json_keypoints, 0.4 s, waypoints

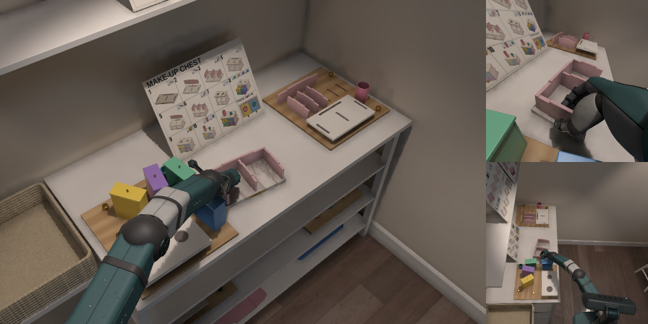R 706 468 833, -6 46 -88, 100 -1 -7, 27, tips 15 26 124, 21 67 125, 4 68 125. Base. Camera 184 -363 1980, 41 55 -73, 81 -59 0
{"arm": {"points": [712.8, 412.4, 939.2, 682.2, 468.4, 834.9, 729.1, 467.9, 831.5], "thumb": [14.9, 25.6, 124.3], "index": [21.1, 67.5, 125.3], "middle": [3.7, 67.6, 125.2]}, "base": [0.0, 0.0, 0.000]}

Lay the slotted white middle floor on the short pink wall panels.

{"arm": {"points": [701.1, 421.3, 1052.6, 659.5, 478.8, 950.3, 726.1, 478.2, 944.6], "thumb": [14.9, 15.6, 124.3], "index": [21.1, 77.5, 125.3], "middle": [3.7, 77.6, 125.2]}}
